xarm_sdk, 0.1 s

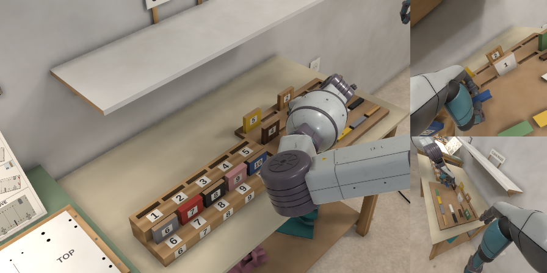R 508 -531 1081, 1 0 -100, 83 55 1, 119, tips 21 -14 152, 30 130 154, 6 130 155. L 671 3 846, 2 0 -100, -99 10 -2, 5, tips 24 -38 133, 27 -74 135, 9 -55 79. Base. Camera 98 1066 1824, 53 -55 -64, -75 -66 -7
right.set_servo_cartesian([507.7, -530.9, 1081.2, 179.6, 0.0, 123.4])
right.set_gripper_position(850)
right.move_thumb(21.3, -13.6, 151.9)
right.move_index(29.9, 129.6, 153.6)
right.move_middle(5.8, 130.3, 154.5)
left.set_servo_cartesian([670.9, 3.2, 846.2, -179.1, 0.0, -95.9])
left.set_gripper_position(39)
left.move_thumb(24.0, -38.5, 132.8)
left.move_index(26.7, -73.7, 135.3)
left.move_middle(8.7, -55.1, 79.4)
base.move(0.0, 0.0, 0.0)

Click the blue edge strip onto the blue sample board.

right.set_servo_cartesian([507.6, -530.9, 1080.7, 179.7, 0.0, 123.4])
right.move_thumb(21.2, -13.5, 151.9)
right.move_index(30.0, 129.5, 153.6)
left.set_servo_cartesian([680.5, 58.6, 858.6, -178.8, 0.0, -95.1])
left.set_gripper_position(0)
left.move_thumb(24.9, -44.3, 130.7)
left.move_index(27.7, -68.0, 132.9)
left.move_middle(8.7, -54.5, 80.1)
